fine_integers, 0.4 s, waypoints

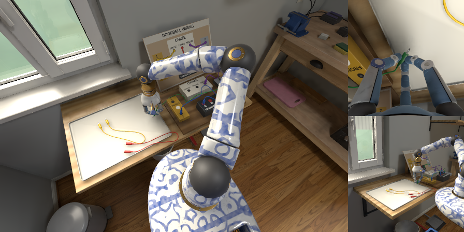R 471 65 884, -1 0 -100, 61 79 0, 7, tips 0 -20 150, 6 2 146, -8 2 147. Base. Camera 6 126 1538, 51 -19 -84, -35 -94 0
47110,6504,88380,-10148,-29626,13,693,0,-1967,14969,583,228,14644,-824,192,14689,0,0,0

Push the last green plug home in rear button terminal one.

45237,6844,88430,-14358,-27744,25,0,0,-773,14553,-33,-508,14172,-239,-664,14200,-7,2,1
